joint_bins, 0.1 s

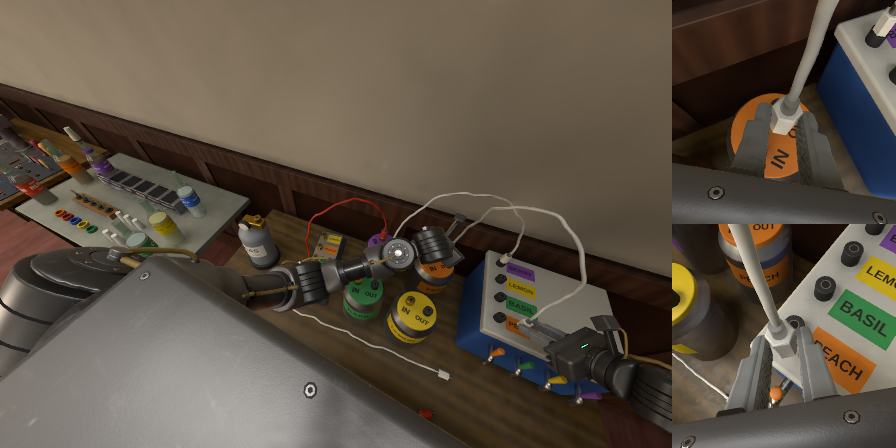R joints 17 66 -36 121 -40 -19 60, 471 -306 1036, 52 48 -70, 74 -66 10, 21. L joints 32 -4 -48 87 -3 -69 23, 613 -86 1038, 66 -30 -69, -50 -86 -10, 21. Torso joints 920. Base. Camera 117 35 1611, 56 30 -77, 47 -88 0

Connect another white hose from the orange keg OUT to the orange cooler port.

129 122 128 120 130 132 128 0 128 125 131 115 128 143 129 0 128 128 128 128
